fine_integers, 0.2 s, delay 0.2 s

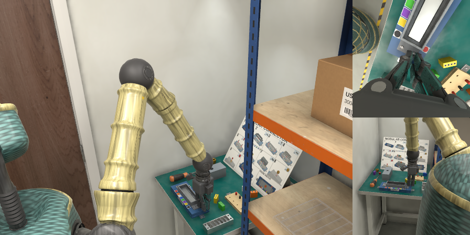R 489 -552 46, 2 0 -100, 52 -86 0, 7. Camera -611 -378 1009, 90 -6 -43, -10 -99 -6
48924,-55239,4593,-30268,-8409,-280,731

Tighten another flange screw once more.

48712,-53786,3423,-31281,3255,-22,40
